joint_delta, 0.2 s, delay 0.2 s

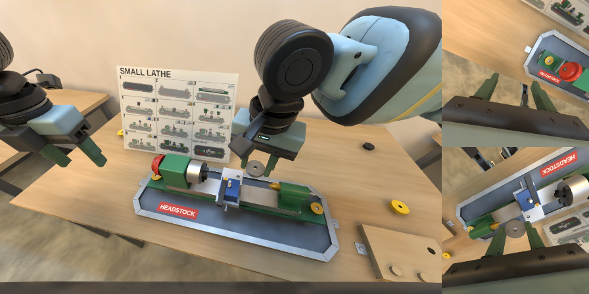R joints 129 28 -81 117 106 -97 -65, 392 -76 177, 1 1 -100, 41 91 1, 41. L joints 139 65 -90 123 108 -101 -120, 397 298 192, 1 0 -100, 1 -100 0, 69. Torso joints 397. Base. Head 0 46. Camera 198 0 442, 69 0 -72, 0 -100 0

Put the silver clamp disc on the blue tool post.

R513406492471510521546490 L499499500500500501501500 B500500500
